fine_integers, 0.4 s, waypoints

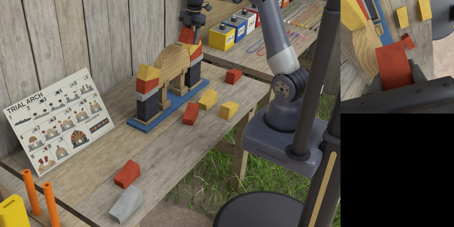R 570 -78 364, 0 17 -99, -100 1 0, 50. Base. Camera -348 1350 1197, 47 -66 -59, -81 -59 1
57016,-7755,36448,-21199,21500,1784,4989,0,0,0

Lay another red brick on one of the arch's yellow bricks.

64167,4729,35317,-20587,20720,2931,4089,26,23,1
